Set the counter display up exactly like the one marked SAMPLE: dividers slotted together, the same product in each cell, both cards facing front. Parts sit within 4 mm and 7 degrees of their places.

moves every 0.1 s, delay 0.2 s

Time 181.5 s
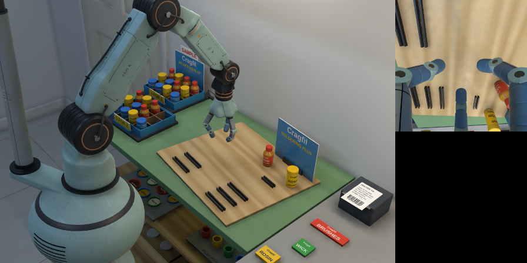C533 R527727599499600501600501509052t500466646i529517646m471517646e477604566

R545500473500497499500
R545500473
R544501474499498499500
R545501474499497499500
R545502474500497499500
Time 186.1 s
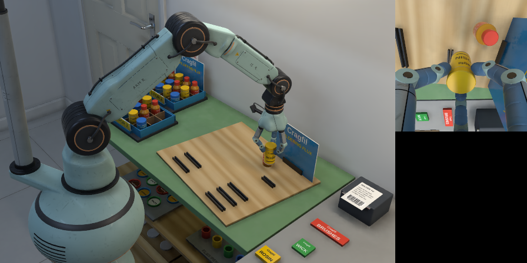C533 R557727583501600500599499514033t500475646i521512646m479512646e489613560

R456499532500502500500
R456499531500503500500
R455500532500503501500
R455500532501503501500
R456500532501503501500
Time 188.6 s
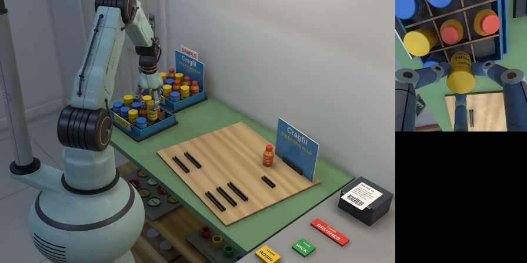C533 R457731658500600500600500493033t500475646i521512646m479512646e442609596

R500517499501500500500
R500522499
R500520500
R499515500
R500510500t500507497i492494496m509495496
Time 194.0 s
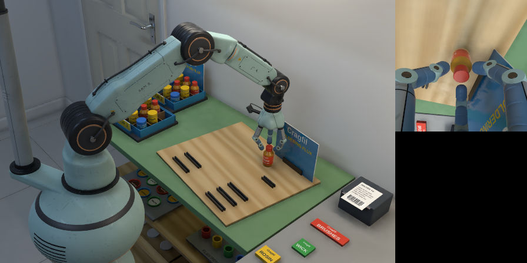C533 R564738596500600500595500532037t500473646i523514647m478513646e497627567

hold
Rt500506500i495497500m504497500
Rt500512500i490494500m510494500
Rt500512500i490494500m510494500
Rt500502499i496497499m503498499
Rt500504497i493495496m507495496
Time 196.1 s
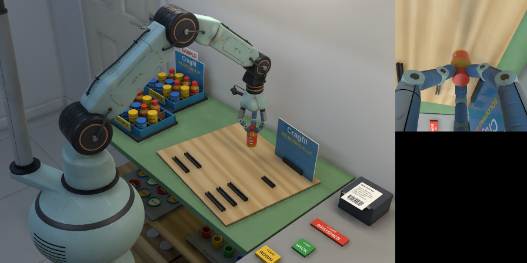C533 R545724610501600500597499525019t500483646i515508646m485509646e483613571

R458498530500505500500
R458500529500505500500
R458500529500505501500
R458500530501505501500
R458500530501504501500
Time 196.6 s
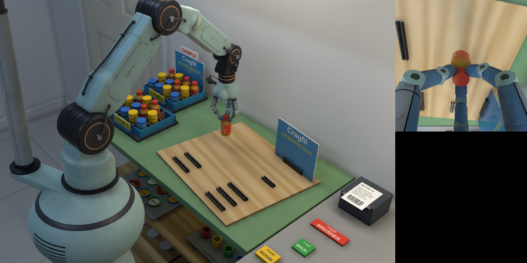C533 R523723626501600500599500515019t500483646i515508646m485509646e472609579

R458499529500504501500
R458499529500505501500
R458500529500505500500
R457500530501505500500
R458501529501505501500
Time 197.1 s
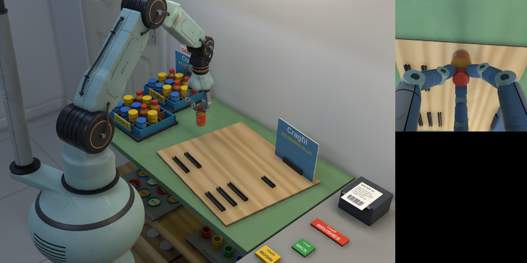C533 R500723643501600499600500506019t500483646i515508646m485509646e461608586

R458501529500505501500
R458501530500505501500
R458502530501505500500
R460504528501504500500
R469507521500503501500
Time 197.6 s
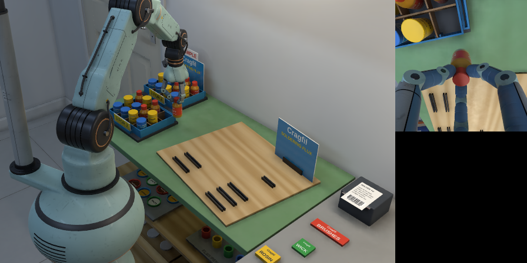C533 R477724660500600500600500497019t500483646i515508646m485509646e450610595

R479510514500502501500
R490507507
hold
hold
hold
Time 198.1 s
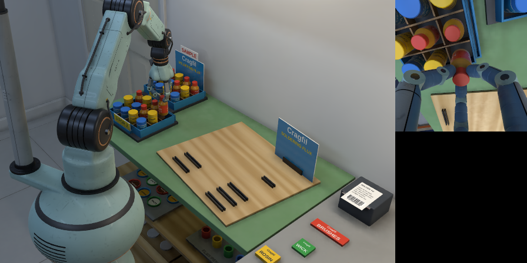C533 R468727667500600500600500493019t500483646i515508646m485509646e446614600

R501509500501501500500
R501518500501501501500
R500521500
R500519500i488494494m512491493
R500516500
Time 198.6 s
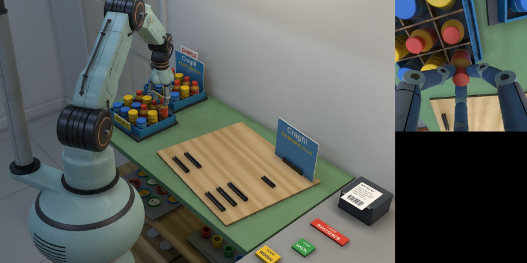C533 R468733667499600500600501493019t500483646i515508646m485509646e447617601

R500511500t500507497i491495496m509493495
R500505500t500503499i497498499m503498499
Rt500499500i501500500m499501500
R500501500t500497500i503501500m497502500
Rt500496500i504502500m496502500
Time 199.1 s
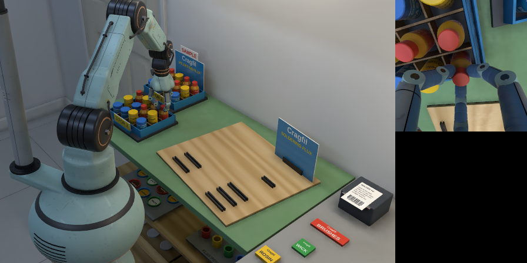C533 R468738667499600501600501493021t500482646i515509646m484509646e448620603

Rm497502500
Rt500498500
Rt500498500i502501500
hold
Rm499501500
Ri501501500
hold
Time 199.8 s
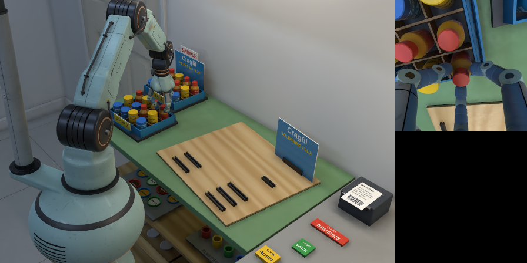C533 R468738667499600501600501493031t500476646i521512646m479512646e448620603

hold
R500494500
R500486500t500504500i496498500m504498500
R501476499
R504466497t500504500i496498500m504498500
R511457494500499500500t500501500i499499500m501499500
R519454490499497500500t500504498i494496497m505497497
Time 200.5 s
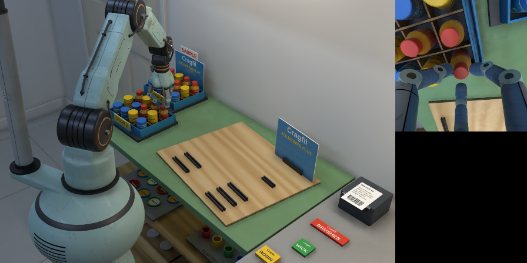C533 R468730667499600501600501493025t500480646i518511646m482511646e447614599

R529459484499495500500t500501499i498499499m502499499
R537466480500494500500t500505498i494496497m506496497
R543476477500493500500t500508497i491495496m509494496
R546484476499492499500t500508497i490494495m510494495
R548490475499492499500t500495502i505503503m494503503
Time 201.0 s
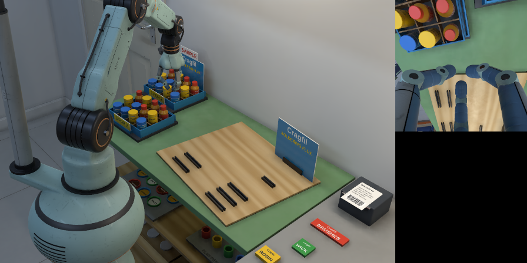C533 R482709659499600501600501501014t500484645i512507644m487507644e452604588

R548494474499493499500t500493504m492505505
R548498474499493499500
R549500474499493500500
R549500473500493500500
R549500473500492499500
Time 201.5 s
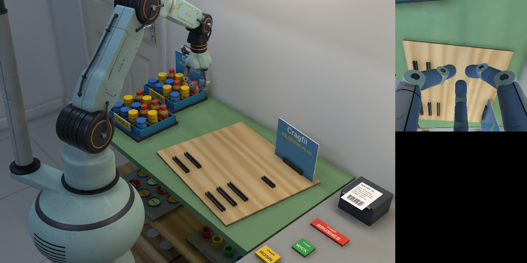C533 R508705644499600500599501515019t500482647i515508646m485509646e463604581

R548500473500492499500
R548500474499493499500
R549500474499493499500
R549501474500493499500
R549501474500493499500
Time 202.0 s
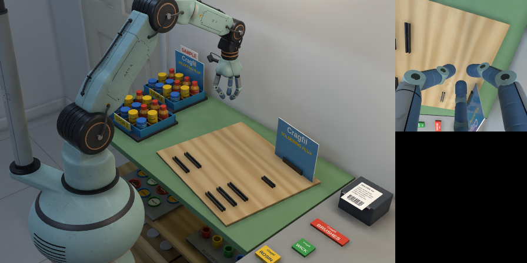C533 R534705629499600500596501529019t500482647i515509646m485509646e475609576

R548500474500493499500
R548501474500492499500
R549501473499492499500
R549503474499493499500
R546505475500493499500
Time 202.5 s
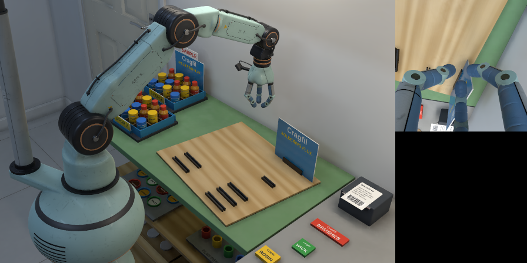C533 R560705614500600500591500542019t500482647i515509646m485509646e490621570

R537508480500495500500
R525510486500497500500
R512508493500498499500
hold
hold
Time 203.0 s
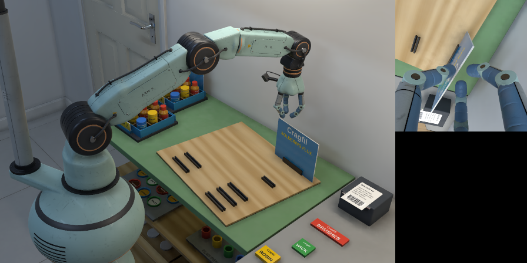C533 R580709602499600500586501551019t500482647i515509646m485509646e501636567

R500500501
hold
hold
R505504492
R511507484
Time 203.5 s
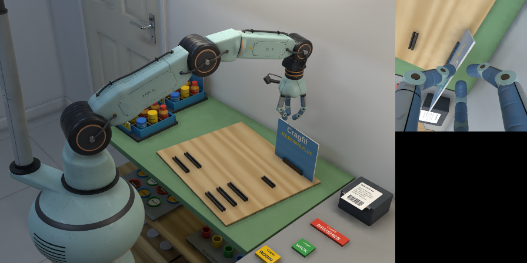C533 R580709602500600500586500551019t500482647i515509646m485509646e501636567

R514509480
R513510480
R510514484
R507517489
R504516494
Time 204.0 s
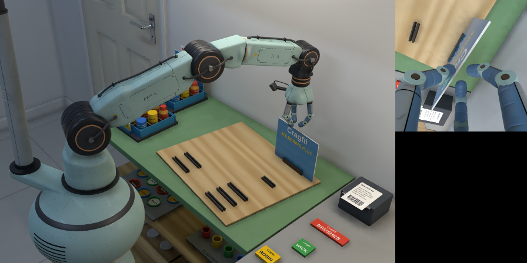C533 R585714594500600500586500551019t500482647i515509646m485509646e505641562

R501513498
R500507500
hold
hold
Rt500505500i496498500m504498500
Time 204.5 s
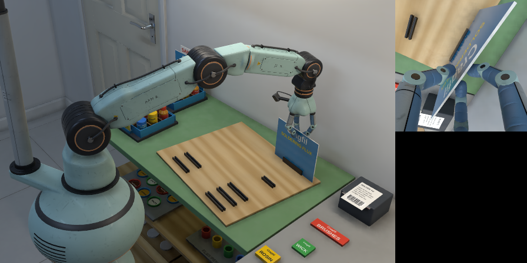C533 R587720591500600500586500551019t500482647i515509646m485509646e506643562

hold
Rt500506500i496498500m504498500
Rt500505500i496498500m504497500
Rt500505500i496498500m504497500
Rt500501500i496497500m505497500
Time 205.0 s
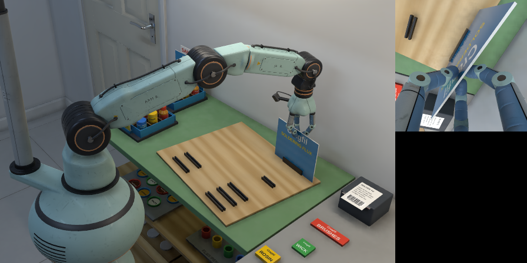C533 R587720591500600500586500551009t500489647i511507646m489507647e506643562

Ri500499500m505497500
Rm506496499
Rt500507497i495497497m505497497
Rt500512494i487493492m511493491
Rt500517491i482489488m517489486
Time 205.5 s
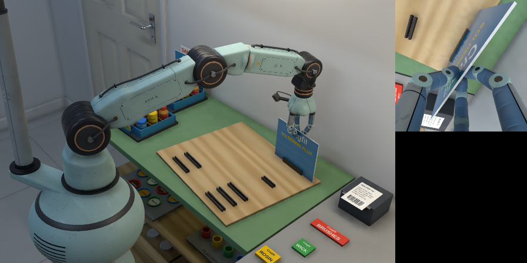C533 R587720591500600500586500551004t500489647i509505647m494505648e506642562

Rt500516491i483489488m517488486
Ri484489489m517488487
R500499500
R500494500
R500487500
R500480500
R499476501
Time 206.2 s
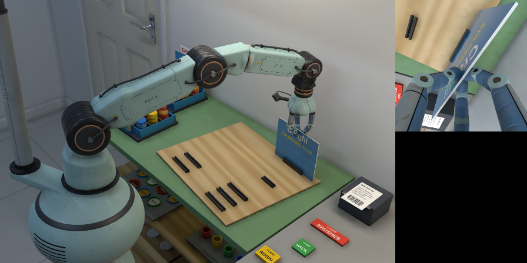C533 R587718591500600500586500551000t500491647i506505645m495505646e506642562

R491477507
R482481514
R471486523500499500500
R463491529500498500500
R459494532
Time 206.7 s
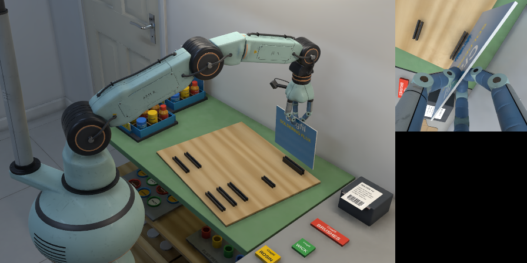C533 R582707596500600500586500551000t500491647i506505645m495505646e500631564

R460496532500499501500
R459498533500498501500
R459499532
R459499533500498500500
R459500533
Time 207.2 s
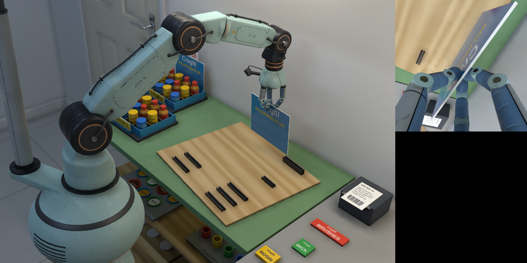C533 R560705614500600500584500554000t500491647i506505645m495505646e487617572

R459500532500498501500
R459499532
R459500532501498501500
R460500532
R459500532500498500500
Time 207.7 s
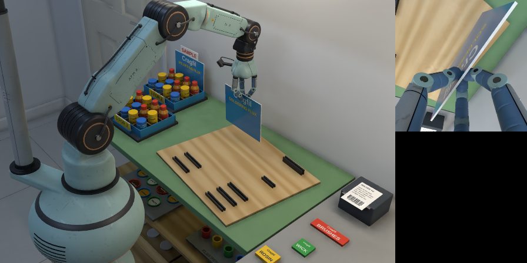C533 R538705632500600500582500557000t500491647i506505645m495505646e475612579

R459500532
R460499532500498501500
R460499532
R459500532501498500500
R458500533
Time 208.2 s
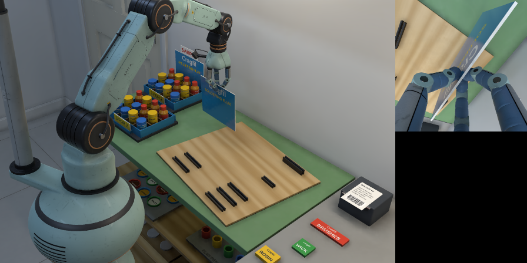C533 R516705650500600500580500560000t500491647i506505645m495505646e465611587

R458500532500498501500
R460501532500498501500
R461500532
R459500532501499500500
R459501532501498500500
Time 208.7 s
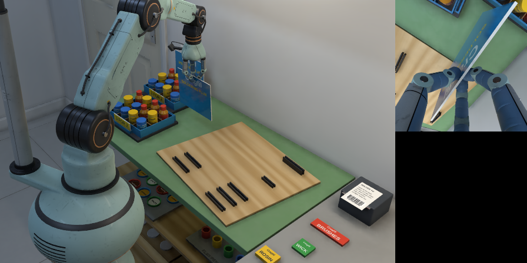C533 R494705668500600500578500562000t500491647i506505645m495505646e456615596

R459502532
R459503532500498501500
R461504530500498501500
R470507524
R480510516501499500500
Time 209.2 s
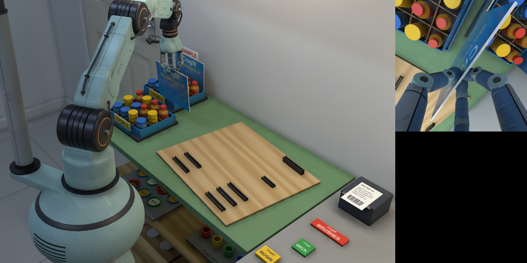C533 R473706686500600500577500564000t500491647i506505645m495505646e446625607

R490507508
R497502503
hold
hold
R500500499
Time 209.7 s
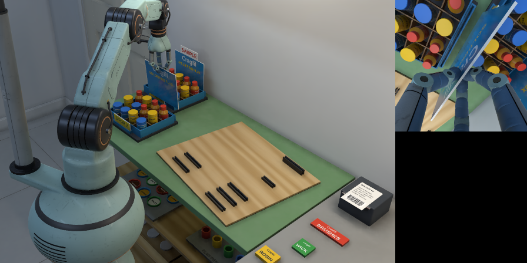C533 R465709693500600500576500565000t500491647i506505645m495505646e444629610

R499501498499500501500
R498502497
R497503497499500501500
R496502497499500501500
R496503496498500502500
